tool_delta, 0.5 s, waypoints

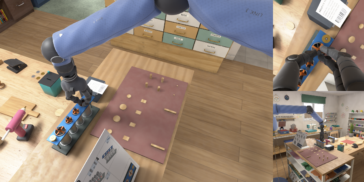R -259 767 559, 6 100 4, 100 -6 7, 3, tips 0 -14 177, 15 14 179, -15 9 177. Base. Camera 909, 2 77 63, 100 -2 0

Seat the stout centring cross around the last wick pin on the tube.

R500499500500500494497t500502499i500498499m500499499 B500500500
